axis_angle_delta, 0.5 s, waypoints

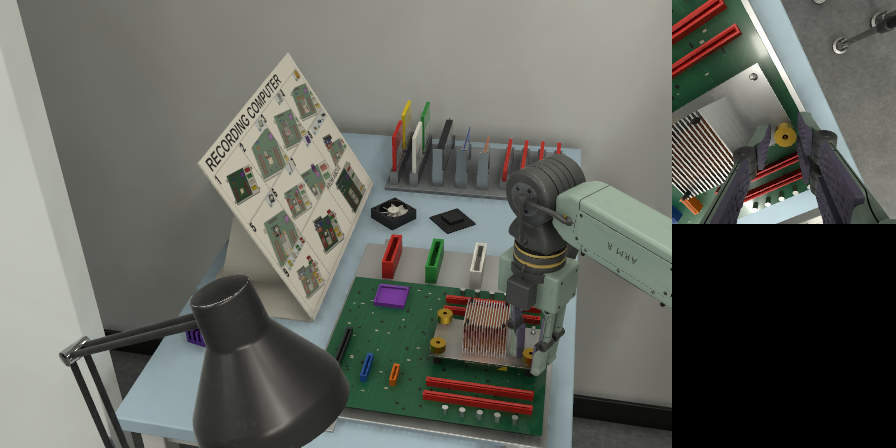R 511 160 63, 0 0 -100, -88 48 0, 27. Base. Camera 509 1024 809, 24 -81 -54, -97 -25 -5

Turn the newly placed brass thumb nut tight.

position: 0.1 0.0 0.0; rotation: 0.00 0.00 1.00 66.3
base: 0.0 0.0 0.0
